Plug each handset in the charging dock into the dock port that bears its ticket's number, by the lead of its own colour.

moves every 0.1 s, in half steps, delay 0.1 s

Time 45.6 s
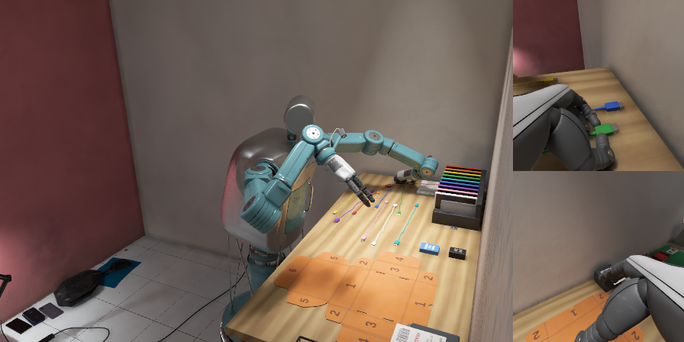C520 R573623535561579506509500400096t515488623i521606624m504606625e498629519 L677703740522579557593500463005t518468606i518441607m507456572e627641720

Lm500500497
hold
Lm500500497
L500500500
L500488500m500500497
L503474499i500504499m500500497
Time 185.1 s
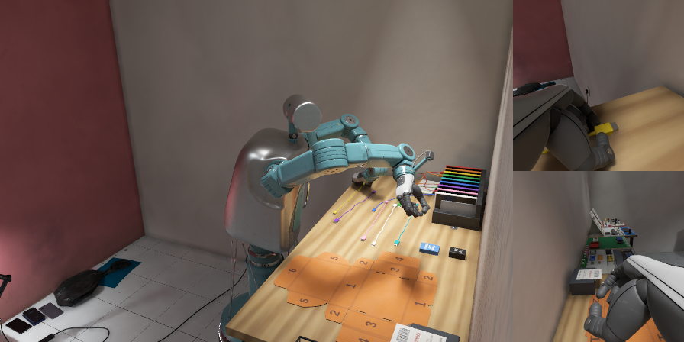C520 R615640524545571445426496433002t517535607i518560608m506543574e549596540 L625702739533579552585500447004t518467606i518440608m507456568e605627750

L516450483500502500500t499500500i500503499m500499498
L528450472500510500500m500500501
L539456460500522500500
L548466453500534500500t500499499m500500502
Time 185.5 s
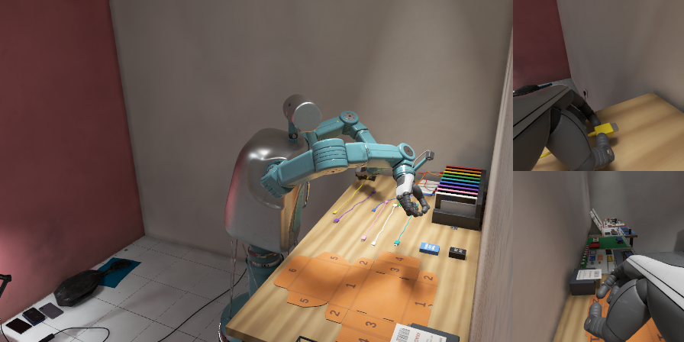C520 R615639524545571445426496433002t517535607i518560608m506543574e549596540 L630692735535579550582500443005t518468606i518440608m507456566e605623749

L552474448502544501500
L552482448501552498500e512480465
L552486448501556498500e507478474
L551490450500558500500e504482480
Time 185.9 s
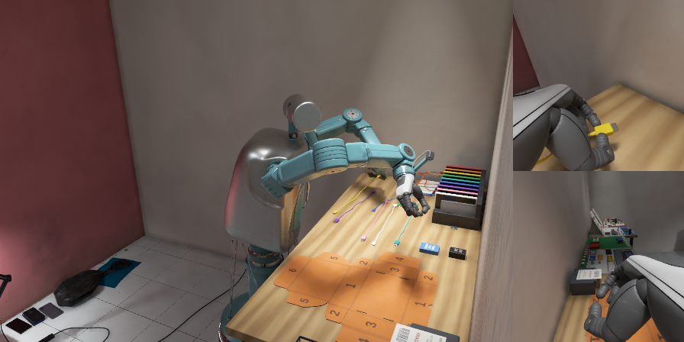C520 R615639524545571445426496433002t517535607i518560608m506543574e549596540 L641687723550579536559500419005t518468606i518440608m507456567e608619741

L551496450500558500500e502482483
L551496450498556499500e499486493
L551498450500556500500e499492497
L553502451500558500500e497492501
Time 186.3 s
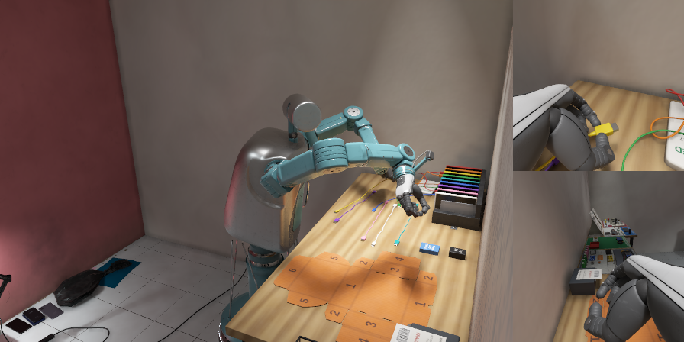C520 R615639524545571445426496433002t517535607i518560608m506543574e549596540 L653686712560579512521500402005t518468606i518440608m507456567e609615738

L552504448500558500500e498506508
L553504447498556499500i501503498e498524521
L555506448498554499500t500497499i501505498m500500499e498532526
L559510448498552499500m500500498
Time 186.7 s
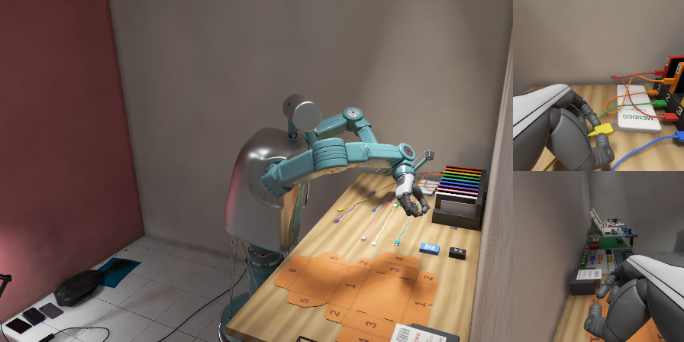C520 R615640524545571445426496433002t517535607i518560608m506543574e549596540 L664687700560579487479500402004t518468606i518440608m507456567e608616739

L563512445498544499500
L563522445498532499500m500500498
L561532449498518499500
L552538457
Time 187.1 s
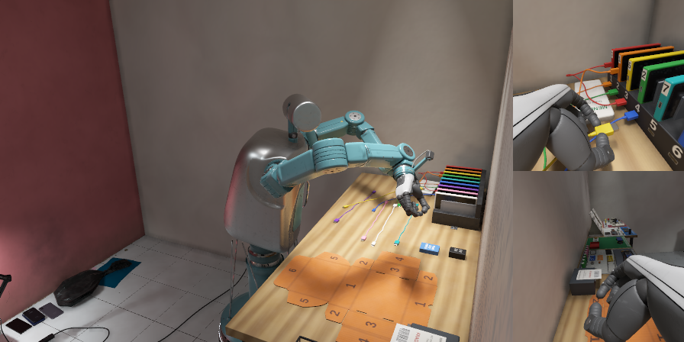C520 R615639524545571445426496433002t517535607i518560608m506543574e549596540 L677691687554579471452500412004t518468607i518441608m507456565e610621738

L542536468
L529530479
L519522490
L509514496t500498499
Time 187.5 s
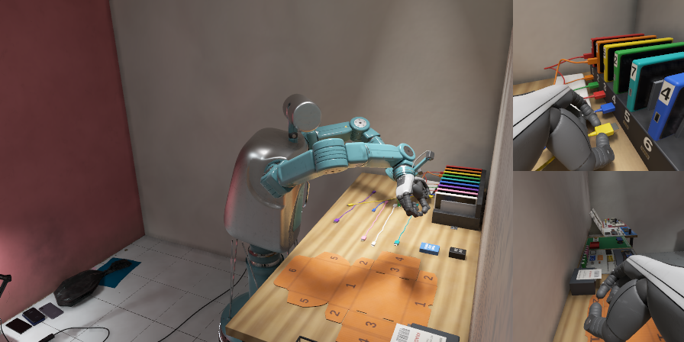C520 R615639524545571445426496433002t517535607i518560608m506543574e549596540 L685697681553579470451500413004t518468607i518441608m507456565e614626729

Lt500499499i500503498m500500501
L500502500m500500502
hold
Lm500500502
L504500500503500499500
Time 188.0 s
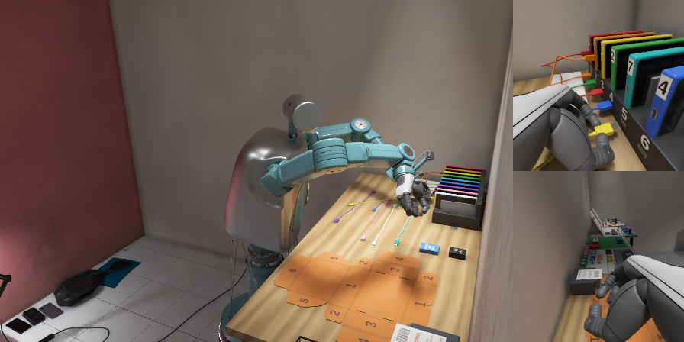C520 R615639524545571445426496433002t517535607i518560608m506543574e549596540 L686699681554579470451499413004t518468606i518441608m507456566e614628727

L511498497506498497500
L514500496506498497500
L509500496
L505500498
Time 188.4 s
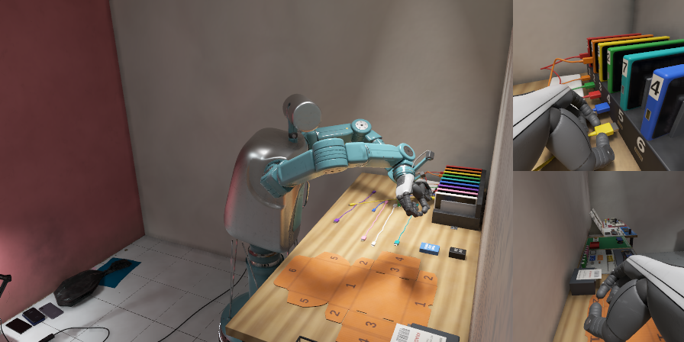C520 R615639524545571445426496433002t517535607i518560608m506543574e549596540 L688698680555579473452503412004t518468606i518441608m507456567e615628725

L504500497
L505500496
L506500497
hold
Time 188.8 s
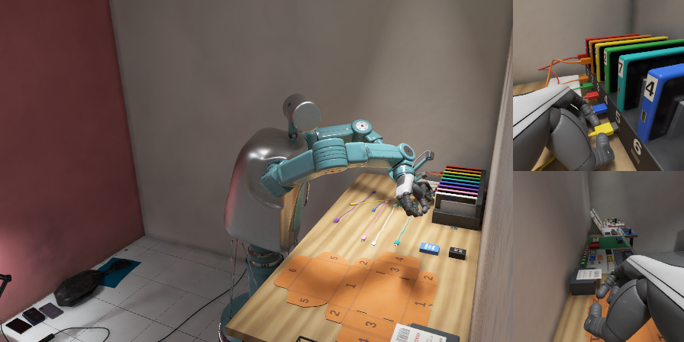C520 R615639524545571445426496433002t517535607i518560608m506543574e549596540 L689699680555579473452503412004t518468606i518441608m507456567e615629724

hold
L503500499500498500500t501497499i501505498m500500501
L501500498t501491496i502511494
Lt502483491i504517489m499500500
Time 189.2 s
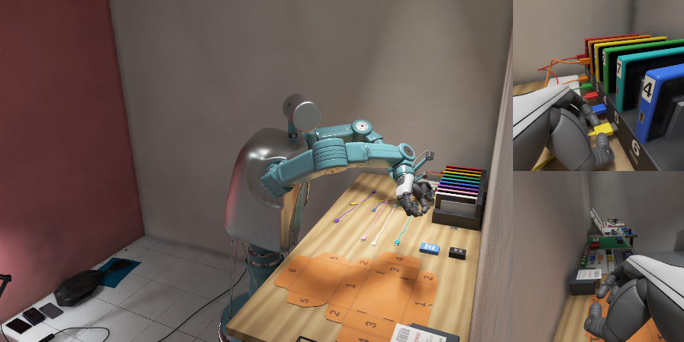C520 R615639524545571445426496433002t517535607i518560608m506543574e549596540 L689698680555579473452503412004t518468606i518440608m507456567e615629723

Lt503475485i505523483m500500498
L505502498500496500500t503474483i506524482m500500497
L505502498500494500500t503476486i505522485
L508500498500494500500t503478487i505521486m500500497
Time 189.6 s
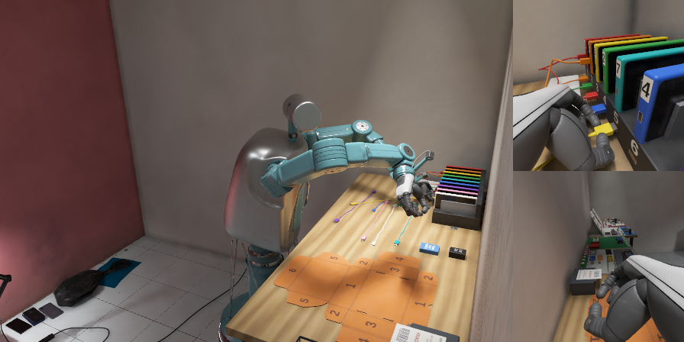C520 R615639524545571445426496433002t517535607i518560608m506543574e549596540 L689699680556579474454503411004t518468607i518441608m506456566e615629722

L509500496500496500500t503475484i505523483m500499498
L511500497500496500500t504473482i506525480m500499498
L512500495500496500500
L514500494
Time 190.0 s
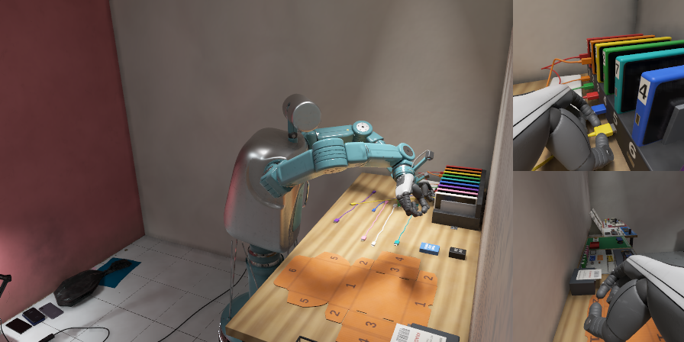C520 R615639524545571445426496433002t517535607i518560608m506543574e549596540 L690699680557579476457503410004t517467607i518441608m506455563e616630721

L515500492
L517500493
L518502491
hold
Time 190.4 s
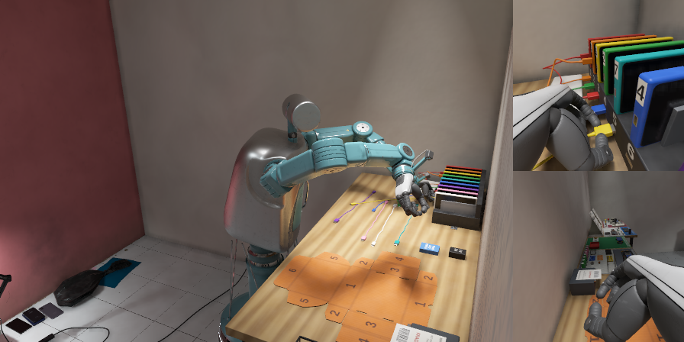C520 R615639525545570445426496433002t517535607i518560608m506543574e549596540 L690698679557579477458503409004t517467607i518441608m506455563e616630720

hold
hold
hold
L513502498500500500500
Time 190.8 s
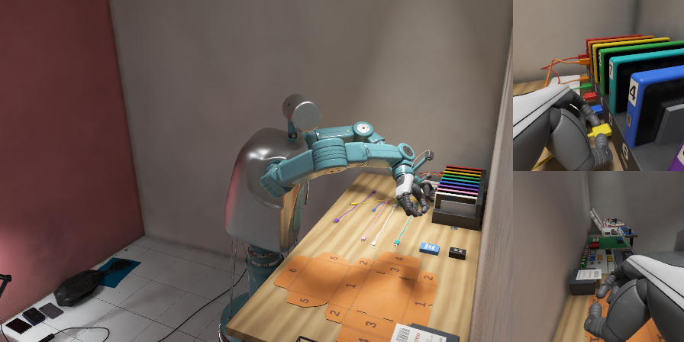C520 R615639524545571445426496433002t517535607i518560608m506543574e549596540 L691698678557579477458504409004t516467607i518441608m506455563e616630719

L515502497500498500500
hold
L517502498500498500500
hold
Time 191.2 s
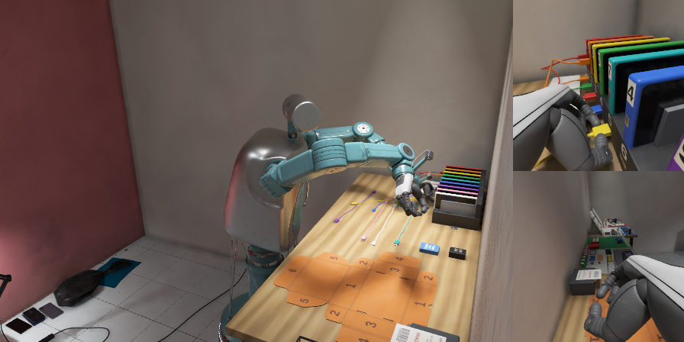C520 R615639524545570445426496433002t517535607i518560608m506543574e549596540 L691698678557579478459504409004t516467607i518441608m506455563e616631718

hold
L515504497
hold
L513504498498502499500
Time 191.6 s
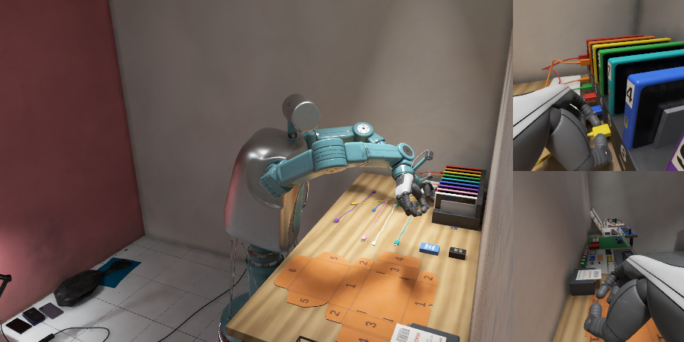C520 R615639524545570445426496433002t517535607i518560608m506543574e549596540 L691698678558579478460504409004t516467607i518441608m506455563e616631718

L507504499498510499500
L502502501500516500500t504479487i504520486
L500502500499512502500t501492496i501508496
L501502498499506502500t499500500i500499500
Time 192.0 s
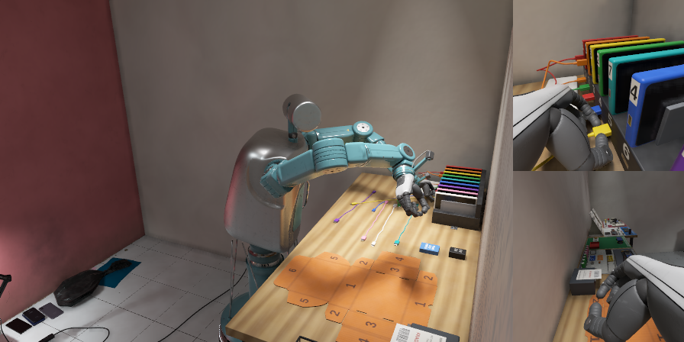C520 R615639524545571445426496433002t517535607i518560608m506543574e549596540 L691698679556578474454504411004t517467607i519441608m506455563e616630720

Lt499501500
Lt499503500i500498500
Lt499504501i499497500
Lt499505500i499496500
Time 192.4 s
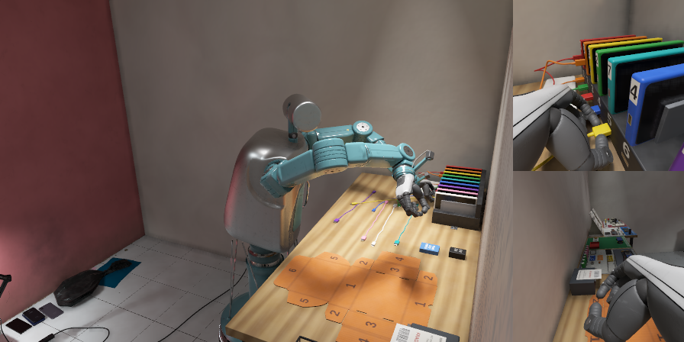C520 R615639524545571445426496433002t517535607i518560608m506543574e549596540 L691698678556579473452504412007t516470607i518440608m506455563e616630721

Lt500502499i499495500
Lt500500499
Li499495501
L500500504
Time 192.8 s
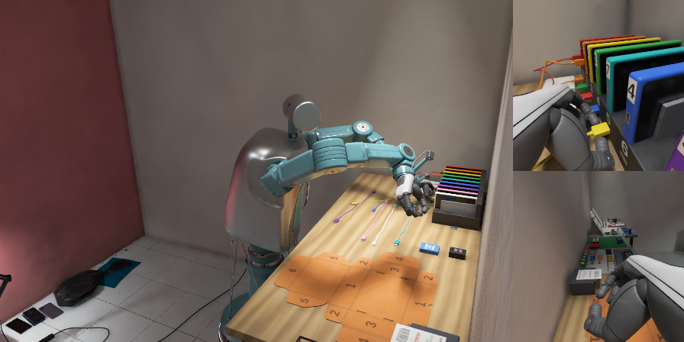C520 R615639524545571445425496433002t517535607i518560608m506543574e549596540 L691698678555579473452504412010t515472606i518437607m506455563e616630721

L491486509
L479468514
L465448511i500498501m500500501e489456528
L452434504t501500500i500501500m500501505
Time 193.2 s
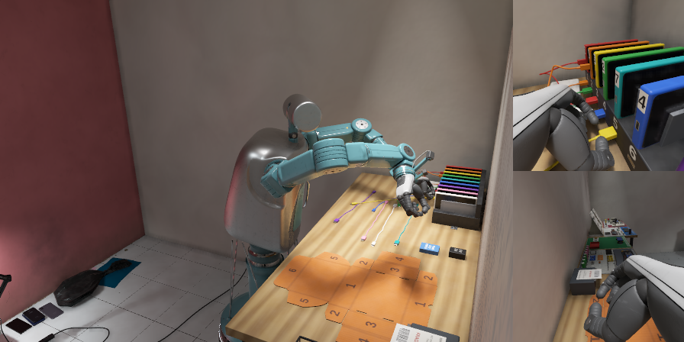C520 R615639524545571445426496433002t517535607i518560608m506543574e549596540 L688694680556579473452504412012t515471607i517433608m506455563e615627724

L438424494500504500500m500502507
L429418485499508502500t502500500i500502499m500502508
L418414475496512503500m500500506
L410414466496514503500m500499504
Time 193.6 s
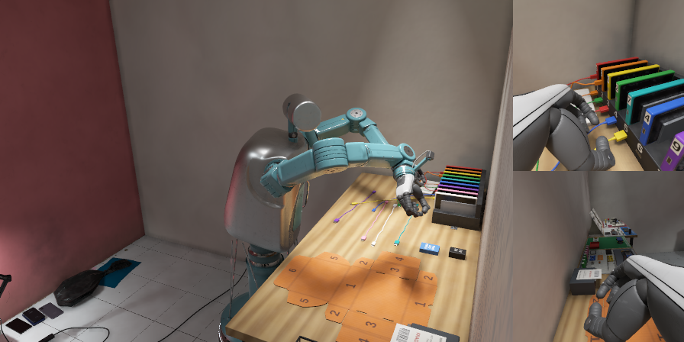C520 R615639524545571445426496433002t517535607i518560608m506543574e549596540 L674677678554579470449503414010t517471607i517435608m506457571e611616731

L403422460498514504500
L402432459498514504500m500500502e479448498
L405444461499510502500
L415456464
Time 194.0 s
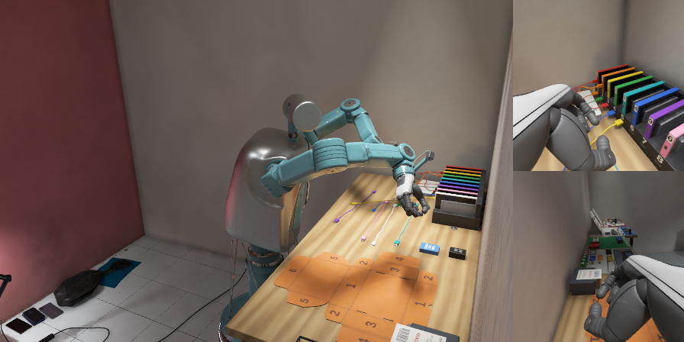C520 R615640524545571445426496433002t517535607i518560608m506543574e549596540 L654662669550579463441500420010t517471606i517435608m506457574e606605734

L430466470
L445476475
L469486486
hold
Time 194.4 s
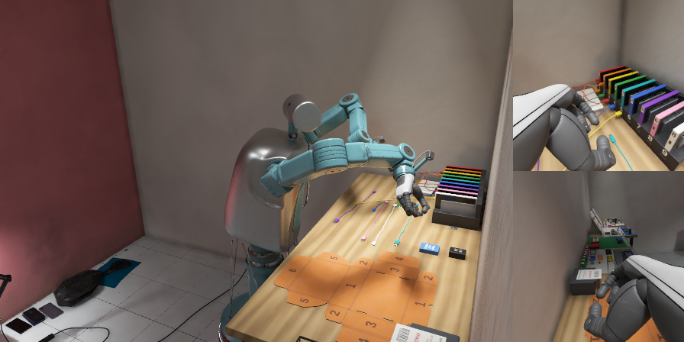C520 R615639524545571445425496433002t517535607i518560608m506543574e549596540 L640655663550579463440501420010t517471606i517435608m506457574e605598729

L498500499
hold
B500500501
L500500500500502500500 B500500506
B500501516
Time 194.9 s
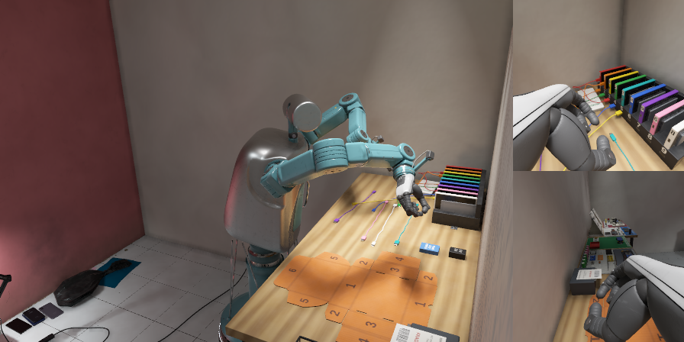C520 R616639525545571445426496433002t517535607i518560608m506543574e550596540 L640655664549579463440500420010t517471606i517435608m506457574e604598729

B501501527
B501501538
B501502548
B502502556
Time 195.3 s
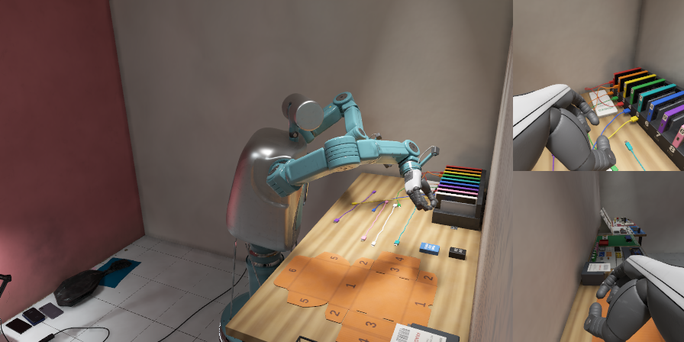C520 R631640539551571451434496425002t517535607i518560608m506543574e564596547 L639655680553579469449500414010t517471606i517435608m506457574e596598742

B502502564
B502503570
L500500500 B502503573
B502503575
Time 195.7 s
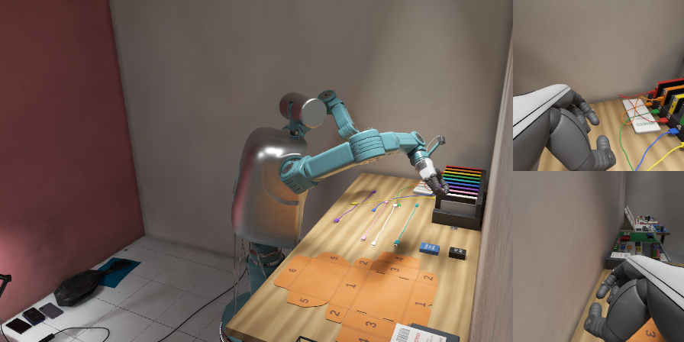C520 R651640567559571461448496414002t517535607i518560608m506543574e581596559 L633655707558579479465500406010t517471606i517435608m506457574e583598757

B502503577
B502503576
B502503573
B502502568
